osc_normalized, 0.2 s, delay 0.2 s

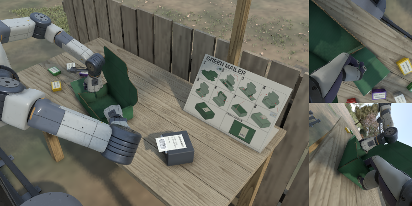R 467 -66 42, 40 34 -85, 7 91 41, 5, tips 11 40 121, 26 58 125, 5 62 125, -10 43 56, -22 42 51. L 486 233 64, 13 84 -52, 20 49 85, 0, tips 35 -65 102, 21 -42 63, 6 -40 63, -9 -38 59, -19 -39 55. Base. Camera 28 -958 956, 46 61 -64, 80 -61 -1

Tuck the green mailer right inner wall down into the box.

[0.000, 0.006, 0.001, -0.102, 0.106, 0.027, 0.99, 0.000, -0.019, 0.019, 0.003, 0.008, 0.008, 0.002, 0.008, 0.006, 0.000, 0.000, 0.000, 0.000, 0.000, 0.000, -0.001, 0.000, 0.027, 0.000, 0.000, 0.000, 1.00, 0.000, 0.000, 0.000, -0.007, 0.000, -0.001, 0.000, 0.000, 0.000, 0.000, 0.000, 0.000, 0.000, 0.000, 0.000, 0.000, 0.000, 0.000]
